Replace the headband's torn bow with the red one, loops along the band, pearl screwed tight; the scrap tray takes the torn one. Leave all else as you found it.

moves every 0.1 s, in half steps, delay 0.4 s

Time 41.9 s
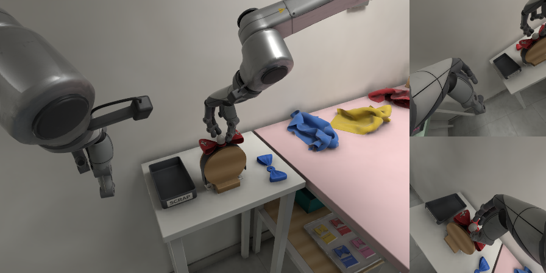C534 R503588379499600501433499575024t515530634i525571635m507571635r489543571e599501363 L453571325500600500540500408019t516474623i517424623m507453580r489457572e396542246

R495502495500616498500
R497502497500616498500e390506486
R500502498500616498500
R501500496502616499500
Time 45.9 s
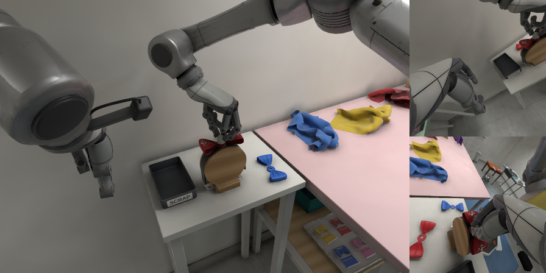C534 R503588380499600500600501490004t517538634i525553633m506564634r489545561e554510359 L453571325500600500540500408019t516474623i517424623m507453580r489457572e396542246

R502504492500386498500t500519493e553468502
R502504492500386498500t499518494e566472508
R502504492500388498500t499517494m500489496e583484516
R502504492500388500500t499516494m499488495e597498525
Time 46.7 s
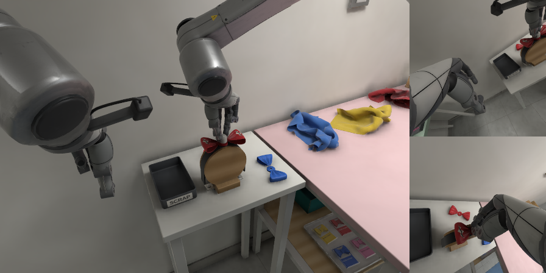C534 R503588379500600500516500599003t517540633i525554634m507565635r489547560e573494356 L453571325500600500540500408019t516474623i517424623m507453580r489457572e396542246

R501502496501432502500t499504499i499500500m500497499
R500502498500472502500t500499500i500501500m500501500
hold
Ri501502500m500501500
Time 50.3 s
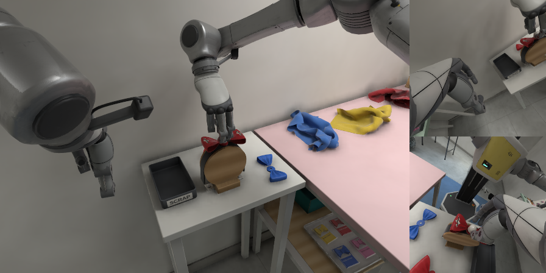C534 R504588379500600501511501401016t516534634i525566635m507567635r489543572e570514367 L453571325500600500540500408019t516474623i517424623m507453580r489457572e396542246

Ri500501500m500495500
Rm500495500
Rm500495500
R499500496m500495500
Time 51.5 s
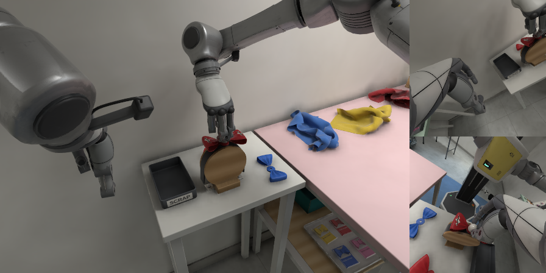C534 R504588379499600500539500408008t516535634i526563636m507556634r489543568e565515366 L453571325500600500540500408019t516474623i517424623m507453580r489457572e396542246

R498502500502382499500t500515495i498487495m499494497r500501497
R496502501502382499500t500514495r500501497e495466478
R496502501502384499500t500513495i497485494m500498498
R495502503502384499500t500512496i496483494m500499499r500501498
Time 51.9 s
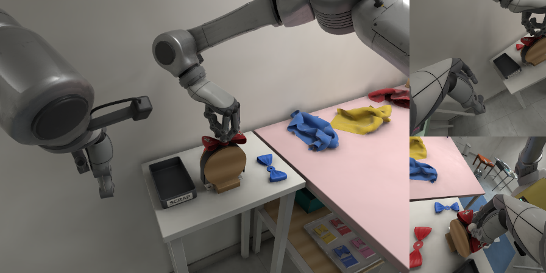C534 R504588379499600500594501467007t516537633i526564636m507556634r489544564e555510360 L453571325500600500540500408019t516474623i517424623m507453580r489457572e396542246

R493502503502382499500t499511497m500502502
R491502502502382500500t499511496m500504503r500502499e561470504
R489502502502384500500t499512496e576476510
R490502500500382500500t499512496i498482493m501505503e590488519
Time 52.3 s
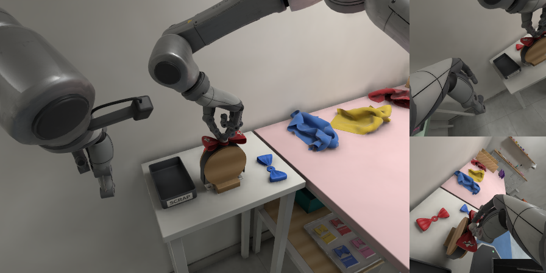C534 R505588379500600500583500556002t517540632i525566636m506551631r489545561e558501356 L453571325500600500540500408019t516474623i517424623m507453580r489457572e396542246

R490504498500382500500t499515495i497482493m501504503e606504529
R491504496500392502500t499512497i498487496e608518532
R497504497501430502500t500505498i499497499m499500500
R499504496501472502500t500501499i500502500m500500499
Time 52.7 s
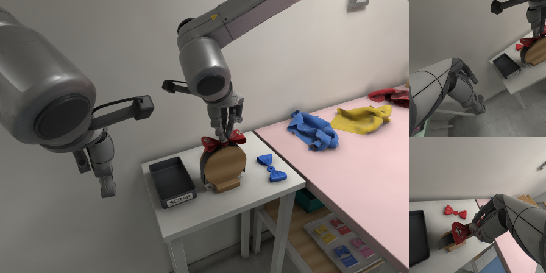C534 R504588379501600500514500599003t517538633i526563636m506551631r489547560e572494356 L453571325500600500540500408019t516474623i517424623m507453580r489457572e396542246

Rt500500499i499502500m500500499
R497502495i499502500m500501500
Rt500499500m500502500
Rt500498500i500503500m500504501
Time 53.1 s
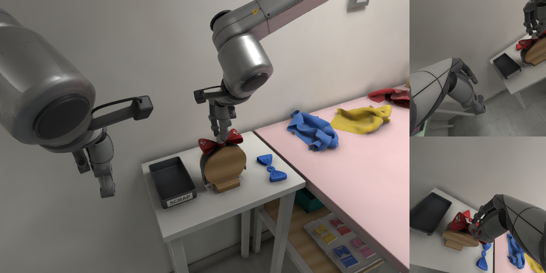C534 R503588379500600501472499596004t516537633i526564636m506551631r489547560e585495359 L453571325500600500540500408019t516474623i517424623m507453580r489457572e396542246

Rt499493500i500506499m500512502r500499503
Rt499492501i500504500m500515504r500497506
Rt499495501i500502500m501513503r500497507
Rt500499501m501508502r500498507
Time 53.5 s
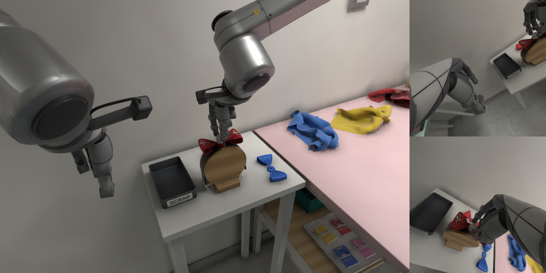C534 R503588379500600501473499596008t516535633i525567636m506552631r489547560e586495359 L453571325500600500540500408019t516474623i517424623m507453580r489457572e396542246

Rt500502501
Rm500502501r500500503
hold
hold
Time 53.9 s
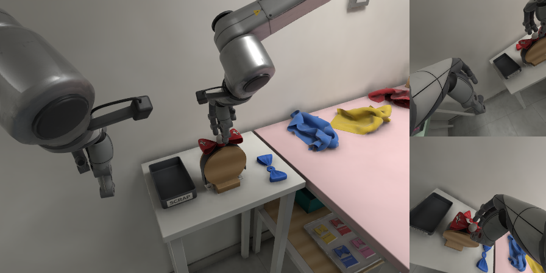C534 R503588379500600501473499596025t515529634i525571636m507569635r489543569e586495359 L453571325500600500540500408019t516474623i517424623m507453580r489457572e396542246

R495508495500502500500
R493514494500504500500t501503500i500497500m500498500
R493512494500504500500t501506500i500494500m500495500
Rt501506500i500494500m500495500
Rt501506500i500494500m500494500
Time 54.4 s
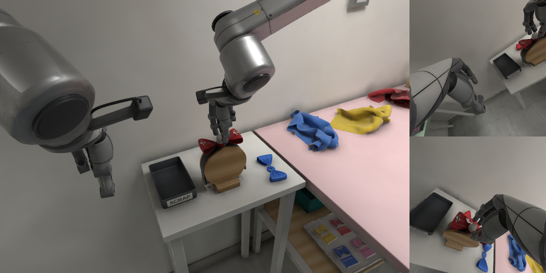C534 R503588379500600501473499596024t515530635i525571636m507570636r489543571e585495359 L453571325500600500540500408019t516474623i517424623m507453580r489457572e396542246

Rt500500499i500494500m500499500
Rt501505498i500497499m500498499
Rt501510497i499497498m500496498r500500497
Rt501510498i499499499m500497499
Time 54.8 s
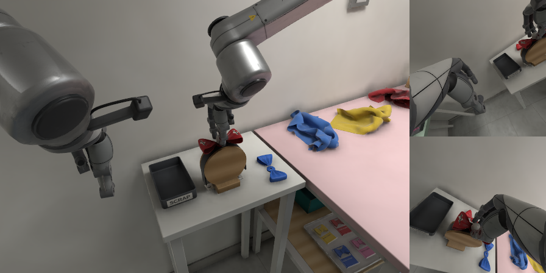C534 R502590379500600500475499597015t516534635i526565636m507566636r489543571e584495359 L453571325500600500540500408019t516474623i517424623m507453580r489457572e396542246

Rt501507499r500500497
Ri500497499r500500497
Rm500497498
Rr500501498
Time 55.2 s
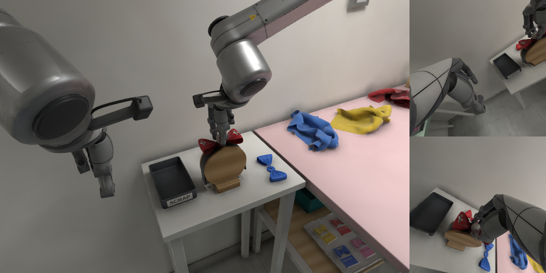C534 R502590379499600500475499597013t516535634i526564636m507565636r489544569e584495359 L453571325500600500540500408019t516474623i517424623m507453580r489457572e396542246

Rt501507498i499497499r500501498
R499500496500498500500t501507498r500501498
R499500496500486500500t501507498
R500496498500474500500t501507498
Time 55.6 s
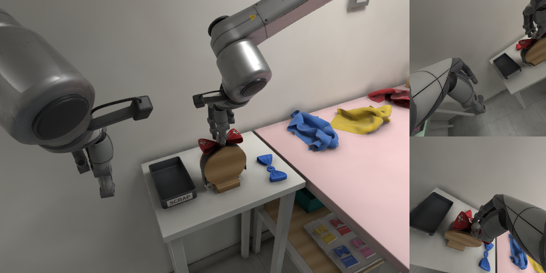C534 R502590379499600500475499597013t516535635i526564636m507565635r489544566e584495359 L453571325500600500540500408019t516474623i517424623m507453580r489457572e396542246

R500492498500478500500t501507498
R499486496m500496499r500501499
R497484495t501508498i499496499
R497484495t501508498r500501499
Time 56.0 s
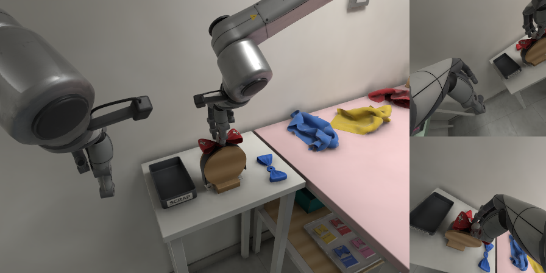C534 R502589379500600500466500594013t516536635i526565636m507566635r489545564e587496360 L453571325500600500540500408019t516474623i517424623m507453580r489457572e396542246

R499488496t501508498r500500499
R501490496t501508498
hold
hold
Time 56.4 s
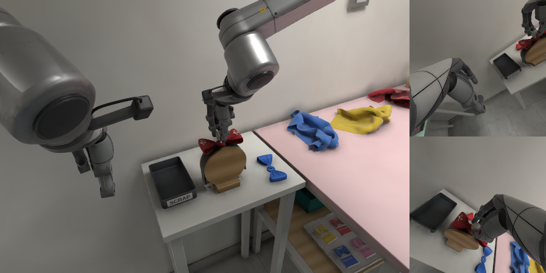C534 R502587379500600500462499592013t516536634i526565636m507566636r489546563e589495359 L453571325500600500540500408019t516474623i517424623m507453580r489457572e396542246

hold
R513500499500498498500 L508504508
R531496501 L523508524
R561492504500496500500 L546514548502502500500
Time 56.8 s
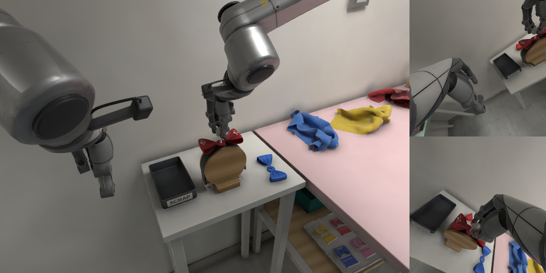C534 R503585379499600500462500593013t516536634i526565636m507566636r489546562e590495359 L453571325500600500540500408019t516474623i517424623m507453580r489457572e396542246

R584490508498496500500e597510500 L564518567
R601490510498494500500e615514492 L578520580500502500500
R605488509500494500500 L581520585500504500500
R605488507500494498500 L581522583502504500500
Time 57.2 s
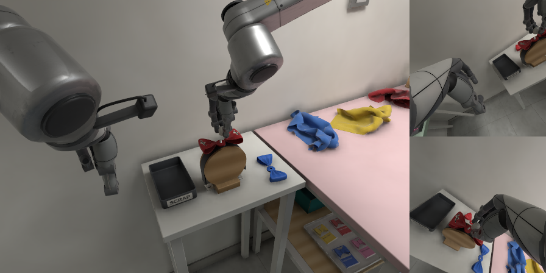C534 R507584379500600501461500592013t516536634i526565636m507566636r489546562e597495359 L456572329500600500540500408019t516474623i517424623m507453580r489457572e398543255

R607486507500494498500 L579522583
R605486509499494498500 L579522584502502500500
R607488509499494498500 L581522585
R606488511499494498500e619556450 L577524582504504499500e587518593
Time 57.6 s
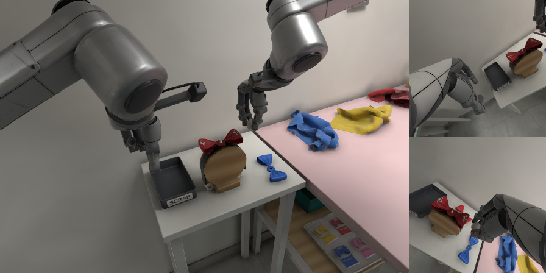C534 R528582382499600500457499590013t516536634i526565636m507566636r489546562e622497355 L472576346500600499538499408019t516474623i517424623m507453580r489457572e409545279

R607488509500494500500e608560443 L572524577e584522578
R599486507500494500500 L561524564
R593488508500494498500 L548524550502502499500
R569492504499496498500 L529520532
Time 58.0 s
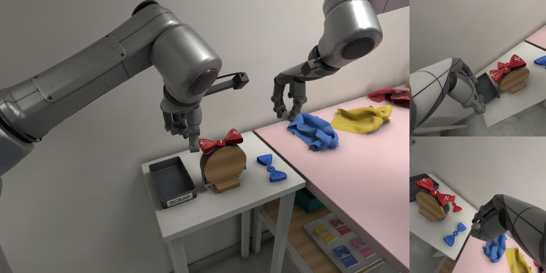C534 R554579385500600500452500588013t516536634i526565636m507566636r489546562e649507345 L491581367500600499537499407019t516474623i517424623m507453580r489457572e424546298

R543494502 L516514518
R517496498 L504506507
R503498497t500507498m500495498 L500502500502500500500
hold
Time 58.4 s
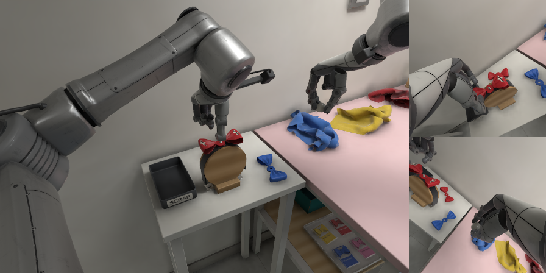C534 R573576387500600500449500586013t516536634i526565636m507566636r489546562e667519333 L502585378500600499535499406019t516474623i517424623m507453580r489457572e435548307

hold
hold
L499500498
hold
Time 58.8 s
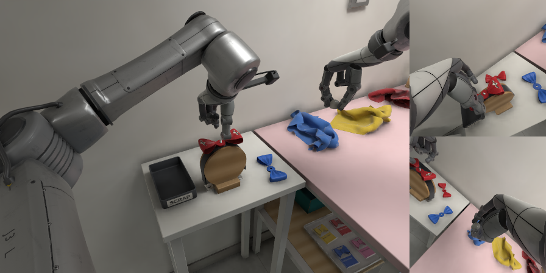C534 R575576388500600500449500586013t516536634i525565636m507565636r489546562e668521331 L502586379500600500535500406019t516474623i517424623m507453580r489457572e436548308

R497500495
L499500498
R497500495
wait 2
L499508494500502498500
L499516494
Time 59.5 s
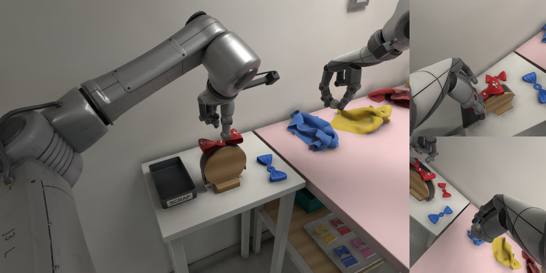C534 R575576388500600500449500586013t516536634i525564636m507565636r489546562e668521331 L502586380500600500535500406019t516474623i517424623m507453580r489457572e436548308

L499526494500502500500
L499530494500504500500
L500530492
L499524494
L499516496
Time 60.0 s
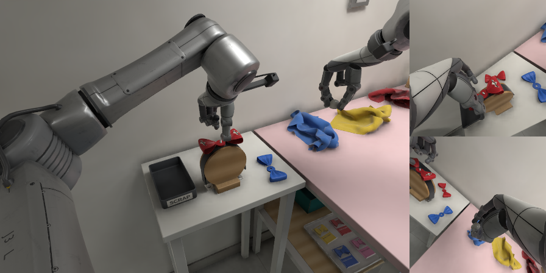C534 R575576388500600500449500586013t516535634i525564636m507565636r489546562e668521331 L502589379500600500534500406019t516474623i517424623m507453580r489457572e435550307

L501510496
hold
hold
L499500498t500498500i500501500
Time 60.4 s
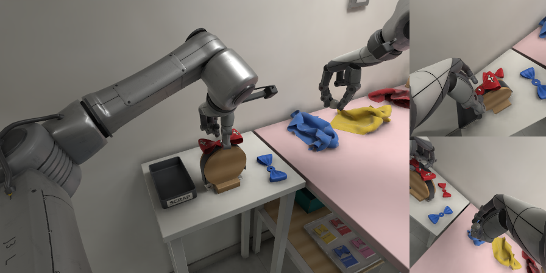C534 R575576388500600500449500586013t516535634i525564636m507565636r489546562e668521331 L502594379500600500533500405019t516474623i517424623m507453580r489457572e434553307

Lt501494500i500505500
hold
Lt501494500i501505500
Lt501494500i501505500
Lt501494500i501505500
